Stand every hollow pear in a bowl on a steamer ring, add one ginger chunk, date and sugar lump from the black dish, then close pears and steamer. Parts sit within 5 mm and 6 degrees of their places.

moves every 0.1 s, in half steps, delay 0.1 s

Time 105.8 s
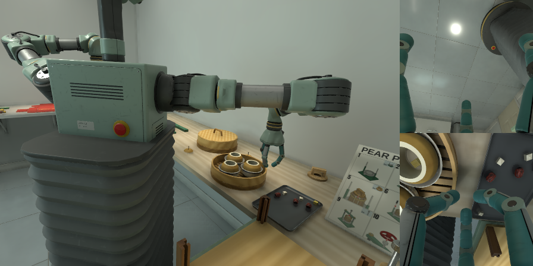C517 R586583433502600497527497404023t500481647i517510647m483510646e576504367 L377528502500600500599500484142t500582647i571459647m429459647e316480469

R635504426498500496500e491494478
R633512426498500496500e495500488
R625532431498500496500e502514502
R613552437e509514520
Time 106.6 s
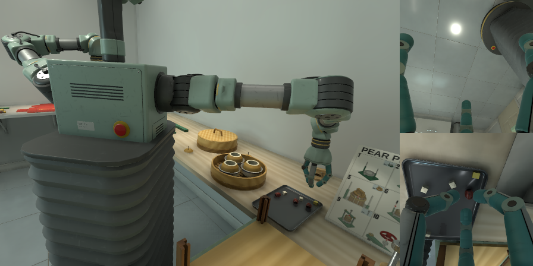C517 R619595416504600495527494404023t500481647i517510647m483510646e577506369 L377528502500600500599500484142t500582647i571459647m429459647e316480469

R504524494
hold
R498502498500500500500
hold
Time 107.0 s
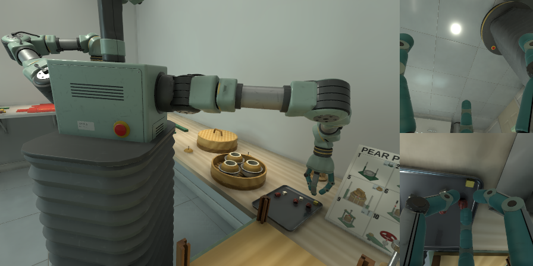C517 R620600415505600495527494404023t500481647i517510647m483510646e578507370 L377528502500600500599500484142t500582647i571459647m429459647e316480469

hold
hold
R498506498500506500500
R500518496502512500500
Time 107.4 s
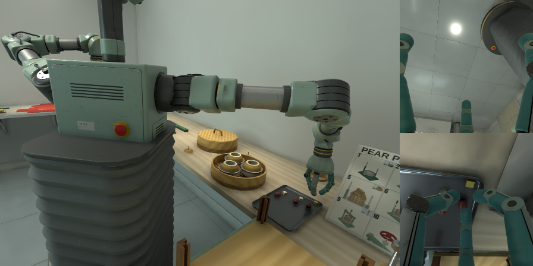C517 R620600415504600495526494404023t500481647i517510647m483510646e578507370 L377528502500600500599500484142t500582647i571459647m429459647e316480469

R502536492502520500500
R504546490504524500500
R502548492502522500500
R500542494502514500500
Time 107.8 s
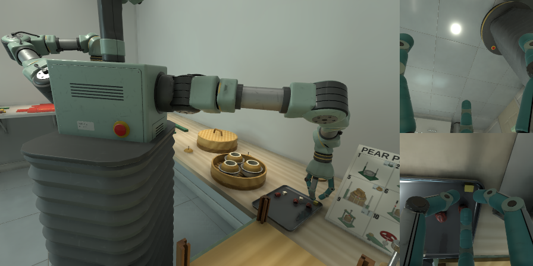C517 R621607414503600496515495401023t500481647i517510647m483510646e578509373 L377528502500600500599500484142t500582647i571459647m429459647e316480469

R500530496
R498520498
R498510498
hold
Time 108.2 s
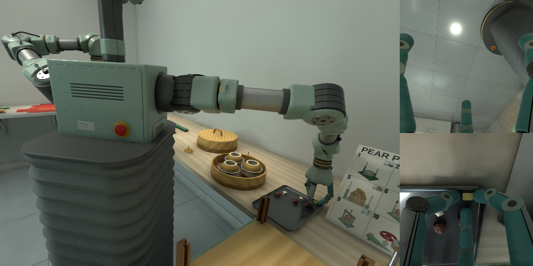C517 R621611414503600496512495401022t500481647i517510647m483510646e579510375 L377528502500600500599500484142t500582647i571459647m429459647e316480469

hold
Rt500504500i496497500m503499501
Rt500505500i495497500m504498501
Rt500505500i495497500m504498500
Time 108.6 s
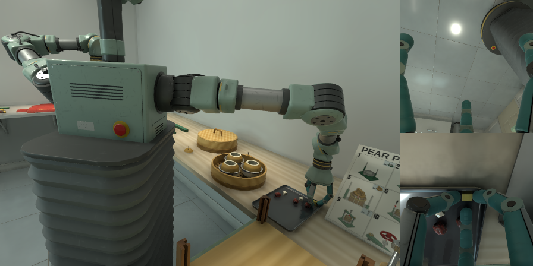C517 R621611414503600496512496401017t500484647i514508647m485509647e579510375 L377528502500600500599500484142t500582647i571459647m429459647e316480469

Rt500501500i499499499m505497499
Rt500499500m505497500
Rm505497500
Rm505497500
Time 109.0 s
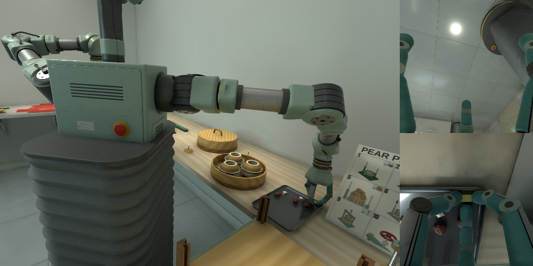C517 R621611414503600496512496401012t500484647i514509647m491505647e579510375 L377528502500600500599500484142t500582647i571459647m429459647e316480469

Rm505497500
Rm505497500
Rt500503499i496497498m503498498
hold
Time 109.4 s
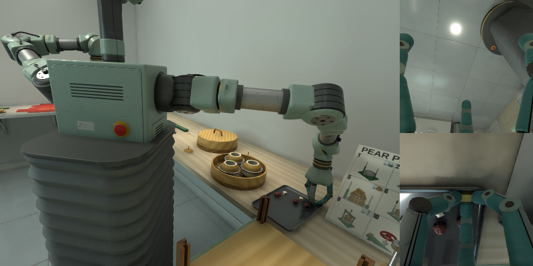C517 R621611414503600496512496401009t500484647i514508647m495503647e579510375 L377528502500600500599500484142t500582647i571459647m429459647e316480469

Rt500504499i495497498
hold
hold
R498488496
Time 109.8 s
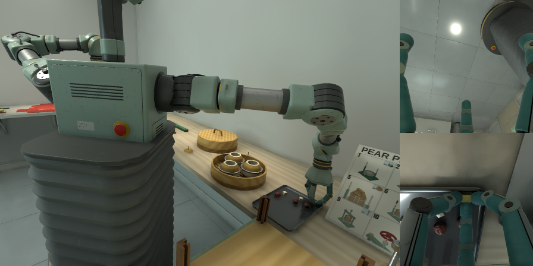C517 R621611414503600496512496401008t500485647i513509646m495503646e579510375 L377528502500600500599500484142t500582647i571459647m429459647e316480469

R498472496i497496499
R496442498
R494412502e488478462
R481386515500498500500e486478457
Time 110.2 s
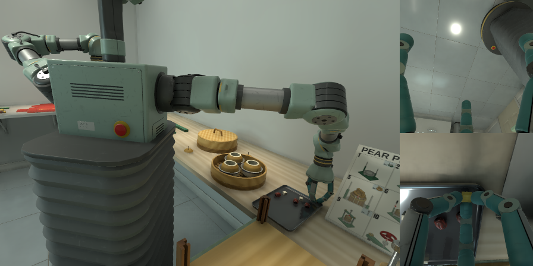C517 R621605414503600496512495401008t500485647i513508647m495503646e578508372 L377528502500600500599500484142t500582647i571459647m429459647e316480469

R465374532500496500500
R442382553502492502500
R425402571502490502500i497495497m501500500
R410434586502488502500
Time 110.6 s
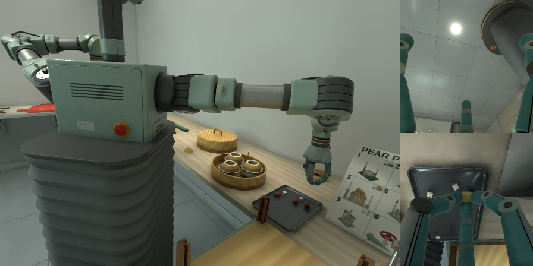C517 R614587420503600497516496401008t500485647i513508647m495503646e576504366 L377528502500600500599500484142t500582647i571459647m429459647e316480469

R402462594500488502500
R398482596500488502500
R396492597500488502500
R396496597502486502500
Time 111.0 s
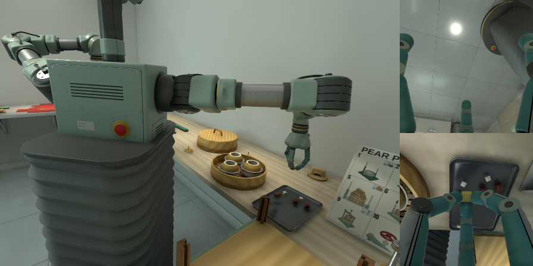C517 R597583438502600497523496403008t500485647i513508646m495503646e578505372 L377528502500600500599500484142t500582647i571459647m429459647e316480469

R396496597502486502500
R398496596502486502500
R396498597502486502500
R396498597502486502500
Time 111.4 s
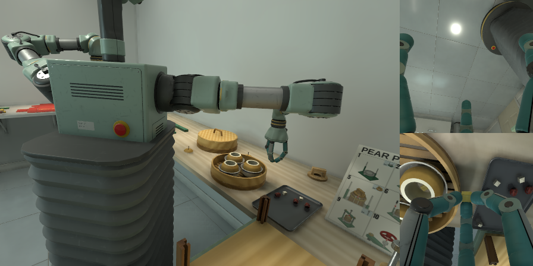C517 R583583451502600498530497404008t500485647i513508646m495503646e581509383 L377528502500600500599500484142t500582647i571459647m429459647e316480469

R396498597502486502500
R398498596502486504500
R398498596502488504500e501534612
R402508594502488502500
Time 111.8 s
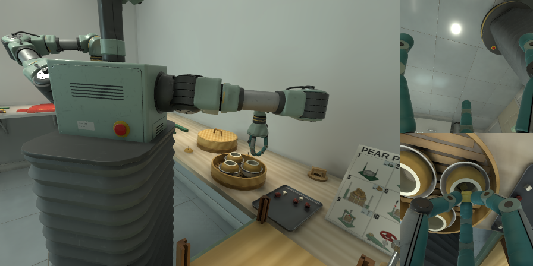C517 R565583469500600499537499407008t500485647i513508646m495503646e582515399 L377528502500600500599500484142t500582647i571459647m429459647e316480469

R408520588502488502500t500504498i497497499m502499499
R423532573502490500500
R440538555502492500500
R463534532i497496498m500500499
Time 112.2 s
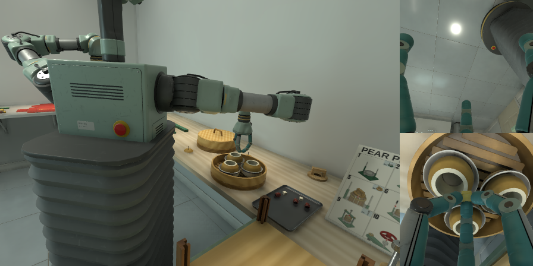C517 R554587479500600499542499409007t500485647i513508647m496503646e580520414 L377528502500600500599500484142t500582647i571459647m429459647e316480469

R481524515
R492514502
Rm501499499
hold
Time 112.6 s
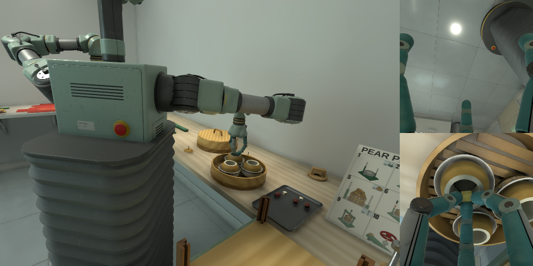C517 R552591481500600500543500410007t500485647i513508647m496503645e580522417 L377528502500600500599500484142t500582647i571459647m429459647e315480469

hold
Rm500500501
hold
hold
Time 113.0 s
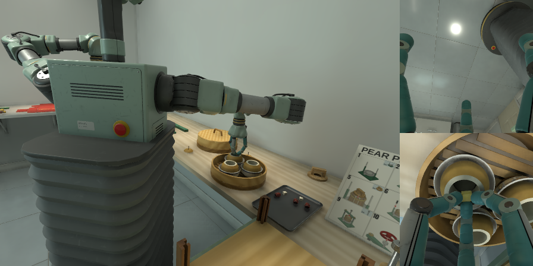C517 R552591481500600500543500410008t500485647i513508647m495503646e580522417 L377528502500600500599500484142t500582647i571459647m429459647e315480469

R496496494m501499499
R492496492t500502499i497497499
Rt500501500i499499500m501500500
R494498494t500499500i501500500m499501501
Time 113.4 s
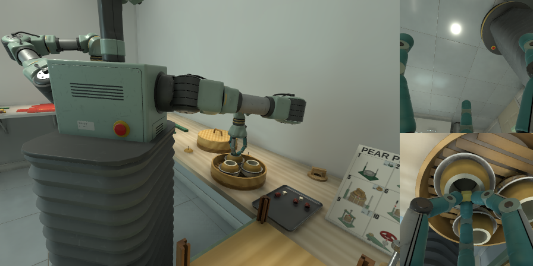C517 R551591481500600500543500410008t500485647i514508647m496503645e580522417 L377528502500600500599500484142t500582647i571459647m429459647e315480469

R498498496t500498500i502501500m497502501
Rt500497499i503502499m496502500
Rt500496500i504502500m495502500
Ri503501500m490505500
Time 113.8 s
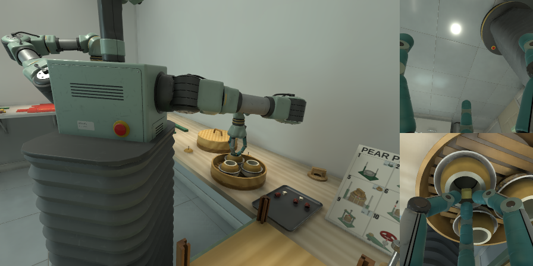C517 R551591481500600500543500410016t500481647i517510647m491505646e580522417 L377528502500600500599500484142t500582647i571459647m429459647e315480469

Rt500499500i501500500
hold
Rm497502501
hold
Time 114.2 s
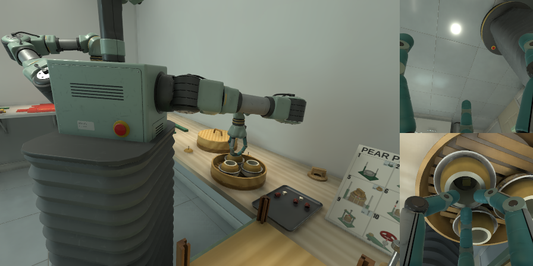C517 R551591481500600500543500410023t500481646i518510647m483509647e580522417 L377528502500600500599500484142t500582647i571459647m429459647e315480469

hold
R500492498
R502486496
R511474483500498500500
R525466467500496500500t500496500i503502500m496502500
R545460440500494500500t500494500i504502500m495503500
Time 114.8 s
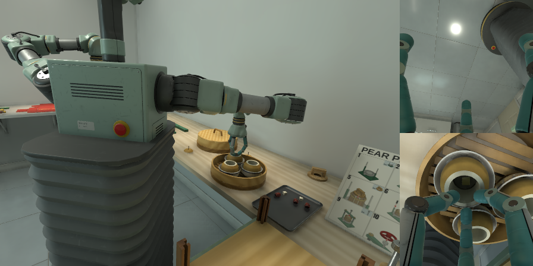C517 R553588479500600500543500410024t500480646i518511647m483510647e580520414 L377528502500600500599500484142t500582647i571459647m429459647e315480469

R566460417500492500500
R584468398500490500500
R593478388500488500500
R595488382498488500500
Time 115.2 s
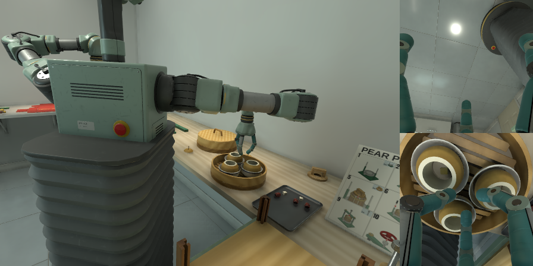C517 R562583468500600500547500412033t500475646i521512647m479512647e582514397 L377528502500600500599500484142t500582647i571459647m429459647e315480469

R597494382500488500500
R597496382500488500500
R599498382500488500500
R597496382500486500500e474464401
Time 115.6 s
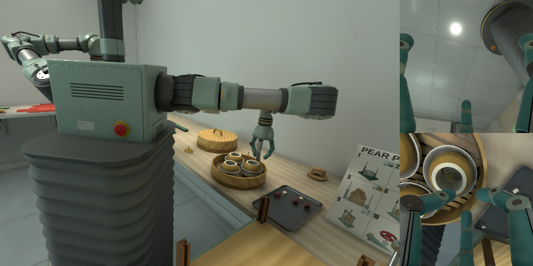C517 R578583449500600500553500415034t500475646i521512647m478512647e580507378 L377528502500600500599500484142t500582647i571459647m429459647e316480469

R599496382500488500500e472468411
R597496382500488500500e470472419
R599498382500488500500e473476433
R597512382500486498500e476486443
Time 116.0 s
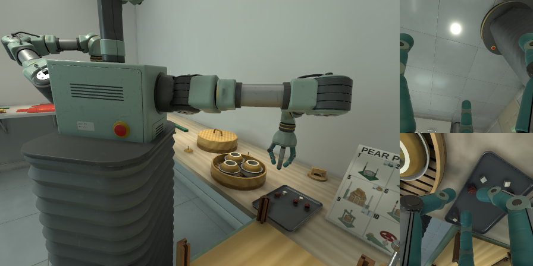C517 R593583431499600500558500419034t500475646i521512647m478512647e575502365 L377528502500600500599500484142t500582647i571459647m429459647e316480469

R595532384500488498500
R582560398500488498500
R568580415
R546580444
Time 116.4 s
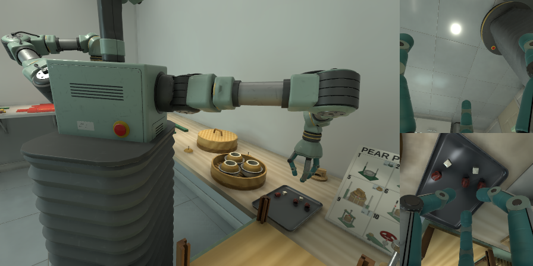C517 R609590412499600500564500423034t500475646i521512647m478512647e573502359 L377528502500600500599500484142t500582647i571459647m429459647e316480469

R525564467500496498500
R509538486
R502516492
hold
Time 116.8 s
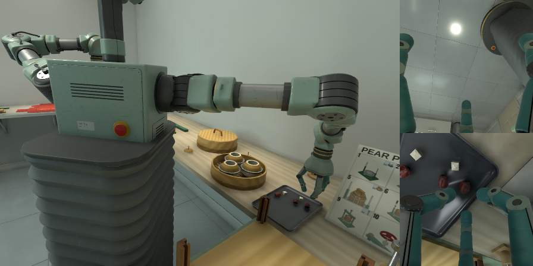C517 R612599409500600500565500424034t500475646i521512647m478512647e574504361 L377528502500600500599500484142t500582647i571459647m429459647e316480469

hold
hold
hold
R498506500
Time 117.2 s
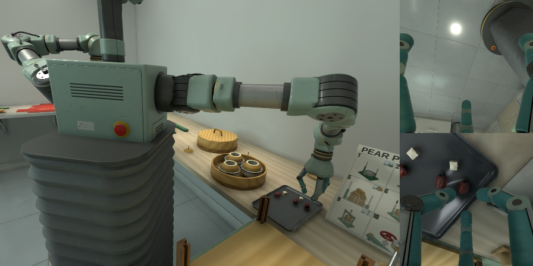C517 R613599408500600500565500424034t500475646i521512647m478512647e574504361 L377528502500600500599500484142t500582647i571459647m429459647e316480469

R496516500
R492534498
R492548498
R492552496
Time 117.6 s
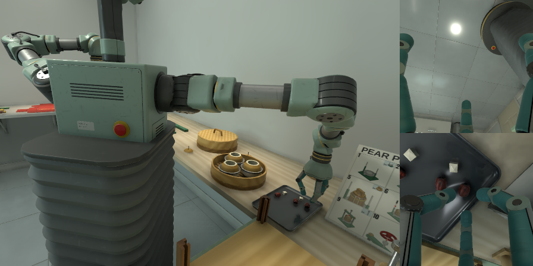C517 R612604408500600500565500424034t500475646i521512647m478512647e575506363 L377528502500600500599500484142t500582647i571459647m429459647e316480469

R494548498500500500500
R494536498
R496524498e507516512
hold
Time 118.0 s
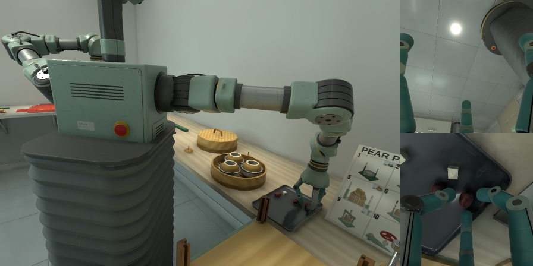C517 R611611408500600500565500424034t500475646i521512647m478512647e576508366 L377528502500600500599500484142t500582647i571459647m429459647e316480469

hold
hold
Rt500504500i496498500m504498500
Rm505497500
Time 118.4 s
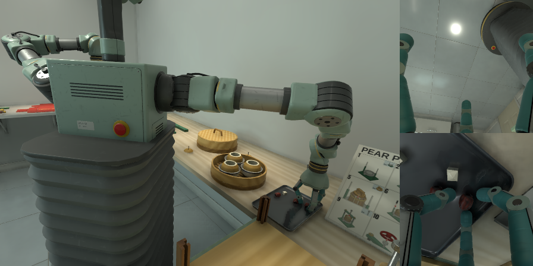C517 R611611408500600500565500424030t500477646i520511647m480512647e576509366 L377528502500600500599500484142t500582647i571459647m429459647e316480469

Rt500505500i495497500
Rt500504500i495497500m505497500
Rt500504500i495497500m505497500
Rt500504500i495497500m505497500
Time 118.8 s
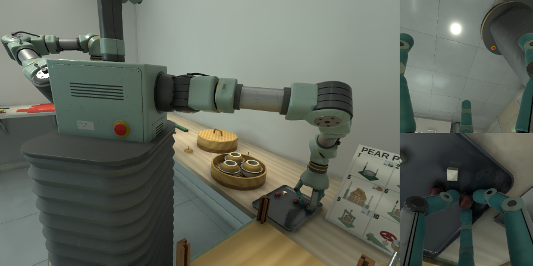C517 R611611408500600500565500424020t500481646i515509647m485509647e576509366 L377528502500600500599500484142t500582647i571459647m429459647e316480469

Rt500502500i499500500m501500500
Rt500502499i496498498m504498498
hold
hold
Ri497498498m503498498
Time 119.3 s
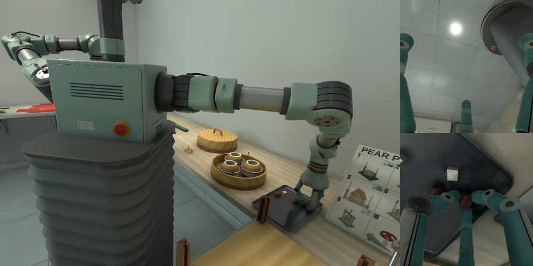C517 R611611408500600500565500424018t500482647i514508647m486508647e576509366 L377528502500600500599500484142t500582647i571459647m429459647e316480469

hold
hold
R498486498
R498470500
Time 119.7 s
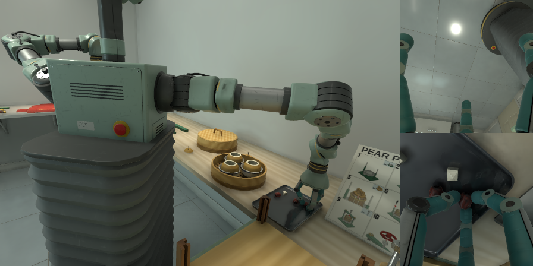C517 R611611408500600500565500424018t500482646i514508646m486508646e576509366 L377528502500600500599500484142t500582647i571459647m429459647e316480469

R498440500
R494412504500502500500
R483388517500504500500
R468374535500508500500e485466473
